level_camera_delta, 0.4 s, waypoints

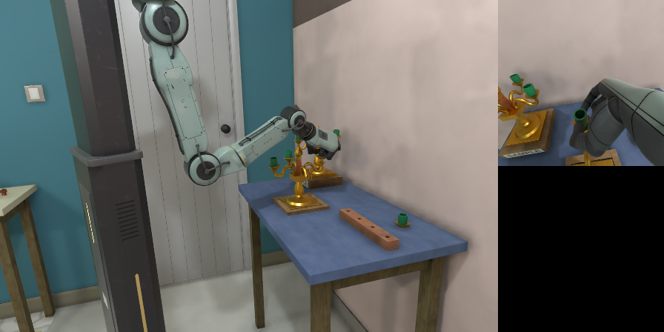R 273 274 1209, 4 73 68, 99 6 -12, 12, tips 23 34 129, 25 76 131, 8 54 76, -13 51 68. Base. Camera 470, -1 25 97, 100 5 0

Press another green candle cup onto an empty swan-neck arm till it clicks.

R500506500500500500488t502521489i503478487m500500500r500500500 B500500500
